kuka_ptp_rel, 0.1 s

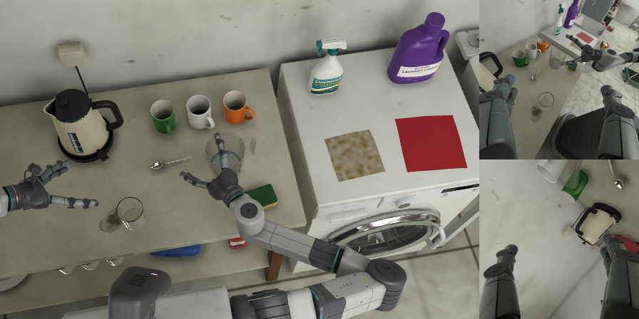R joints 18 68 -44 134 -31 -32 -39, 546 -175 238, 90 41 -14, -41 69 -59, 126, tips 0 -75 146, 12 74 147, -12 74 147. L joints 42 47 -6 121 -83 84 -95, 450 143 391, 31 -79 -54, -85 -48 21, 126, tips 0 75 145, 12 -74 147, -12 -74 147. Torso joints 261. Camera -164 -138 1663, 43 -9 -90, -18 -98 1

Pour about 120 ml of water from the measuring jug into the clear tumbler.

R: PTP_REL {A1 -2.79, A2 -2.16, A3 1.69, A4 -0.10, A5 1.61, A6 -2.77, A7 2.51}
L: PTP_REL {A1 -0.14, A2 -0.01, A3 0.01, A4 0.00, A5 -0.04, A6 -0.04, A7 -0.08}
